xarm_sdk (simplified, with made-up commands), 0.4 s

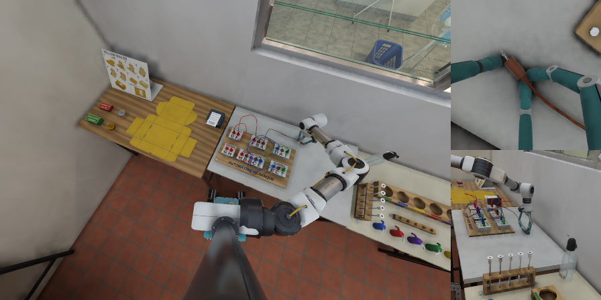R 572 -535 13, -2 -8 -100, 22 97 -8, 23, tips 0 -40 200, 6 3 199, -6 3 200. Base. Camera 42 -8 1109, 36 3 -93, 8 -100 -1
arm.set_servo_cartesian([571.8, -535.4, 12.8, -175.5, -0.1, 167.2])
arm.set_gripper_position(111)
arm.move_thumb(0.0, -40.2, 199.9)
arm.move_index(5.6, 3.4, 199.4)
arm.move_middle(-6.0, 2.9, 199.9)
base.move(0.0, 0.0, 0.0)

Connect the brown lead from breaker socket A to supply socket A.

arm.set_servo_cartesian([570.5, -543.6, 16.3, -158.3, 0.1, 167.2])
arm.set_gripper_position(107)
arm.move_thumb(0.0, -40.5, 200.0)
arm.move_index(5.1, 3.3, 199.2)
arm.move_middle(-4.7, 3.0, 199.8)
base.move(-0.1, 0.0, 0.0)
